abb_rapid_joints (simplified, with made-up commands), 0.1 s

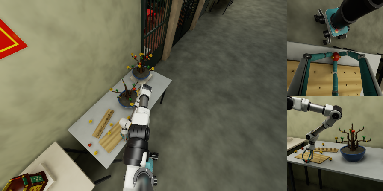R joints -7 79 -62 130 36 -36 18, 200 -257 21, 2 35 -94, 72 64 26, 25, tips 0 -17 198, 17 10 199, -17 11 199. Torso joints 525. Base. Head -83 58. Camera -20 -80 1256, 6 -53 -85, -99 -12 0
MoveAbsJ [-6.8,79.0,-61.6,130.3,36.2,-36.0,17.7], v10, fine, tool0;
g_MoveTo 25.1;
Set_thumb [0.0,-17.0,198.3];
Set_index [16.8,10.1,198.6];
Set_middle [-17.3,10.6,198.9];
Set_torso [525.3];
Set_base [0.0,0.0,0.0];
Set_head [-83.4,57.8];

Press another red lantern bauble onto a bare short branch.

g_MoveTo 10.1;
Set_thumb [0.0,-6.6,194.9];
Set_index [1.8,1.0,193.1];
Set_middle [-1.2,0.6,192.8];
Set_base [0.1,0.0,0.0];
Set_head [-83.3,57.8];
